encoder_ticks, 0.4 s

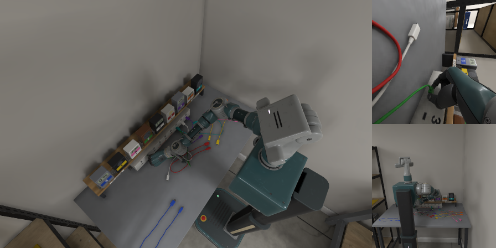R joints 63 18 -109 84 -11 -25 27, 567 121 37, 76 3 -65, -4 100 0, 3, tips 16 34 124, 17 61 125, 7 45 63, -10 43 56, -22 41 51. Torso joints 809. Base. Camera 120 353 1119, 34 -44 -83, -79 -61 0
2762,2256,809,3000,1920,1759,2359,3,16,34,124,17,61,125,7,45,63,-10,43,56,-22,41,51,809,0,0,2048

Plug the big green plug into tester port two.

2805,2233,767,2981,1978,1751,2328,0,20,68,107,22,29,108,7,45,63,-10,44,55,-21,41,52,809,0,0,2048
